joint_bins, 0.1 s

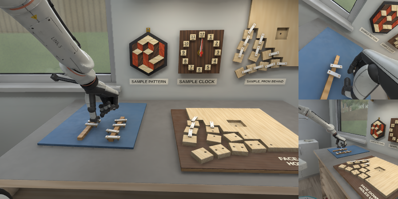R joints 19 9 116 -33 24 33, 612 -200 55, 1 1 -100, 82 -57 0, 6, tips 24 47 155, 25 87 157, 9 62 105, -14 57 94, -30 55 85. Torso joints 524. Base. Camera -145 -185 389, 90 -28 -32, -30 -95 -1

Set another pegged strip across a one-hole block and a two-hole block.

125 129 128 134 124 119 12 128 128 128 128 128 128 128 128 128 128 128 128 128 128 128 128 128 128 128
